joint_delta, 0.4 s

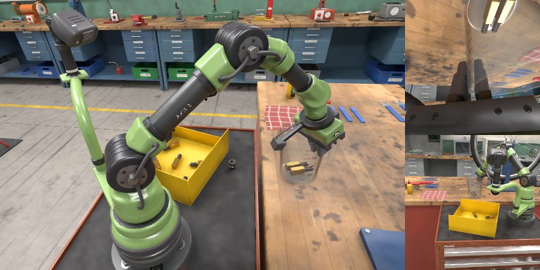R joints 14 46 85 -3 29 -15, 435 -103 135, 42 -7 -91, 17 99 0, 10. Camera -64 -323 504, 46 69 -57, 81 -58 -4

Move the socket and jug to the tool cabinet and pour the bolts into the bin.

R500457474475579486490
